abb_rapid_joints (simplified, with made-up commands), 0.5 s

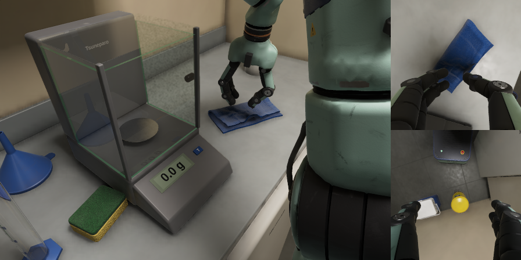R joints -32 44 4 79 -44 84 -69, 571 75 177, 0 0 -100, 0 100 0, 152, tips 0 -92 177, 15 90 178, -15 90 178. L joints 24 3 -35 119 -31 40 71, 272 645 79, 2 14 -99, 57 -82 -10, 30, tips 0 27 177, 15 -26 178, -15 -26 178. Torso joints 527. Camera -151 184 444, 40 68 -61, 86 -51 -2
T_ROB_R: MoveAbsJ [-32.5,43.7,4.1,79.1,-44.3,83.7,-69.3], v10, fine, tool0;
T_ROB_R: g_MoveTo 152.3;
T_ROB_R: Set_thumb [0.0,-91.8,176.7];
T_ROB_R: Set_index [15.2,90.1,178.2];
T_ROB_R: Set_middle [-15.2,90.1,178.2];
T_ROB_L: MoveAbsJ [23.6,3.3,-34.7,119.4,-31.0,40.4,70.8], v10, fine, tool0;
T_ROB_L: g_MoveTo 30.4;
T_ROB_L: Set_thumb [0.0,27.0,176.7];
T_ROB_L: Set_index [15.2,-25.8,177.8];
T_ROB_L: Set_middle [-15.2,-26.0,178.3];
Set_torso [526.8];

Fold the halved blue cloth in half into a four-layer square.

T_ROB_R: MoveAbsJ [-32.5,43.8,4.1,79.0,-44.3,83.7,-69.4], v10, fine, tool0;
T_ROB_L: MoveAbsJ [28.0,3.6,-37.5,116.5,-19.1,44.4,73.2], v80, fine, tool0;
T_ROB_L: g_MoveTo 30.3;
T_ROB_L: Set_thumb [0.0,27.8,177.2];
T_ROB_L: Set_index [15.2,-25.9,177.7];
T_ROB_L: Set_middle [-15.2,-26.5,178.1];
